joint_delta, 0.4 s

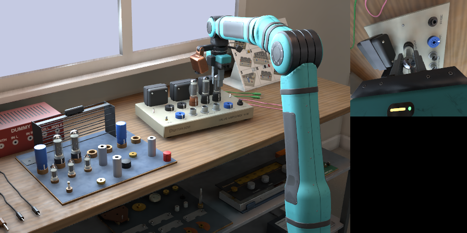R joints 33 14 86 0 80 -101, 680 -395 132, 0 0 -100, -93 36 0, 28. Camera -352 1100 762, 59 -70 -40, -76 -64 1

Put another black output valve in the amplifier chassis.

R500498501501499500510
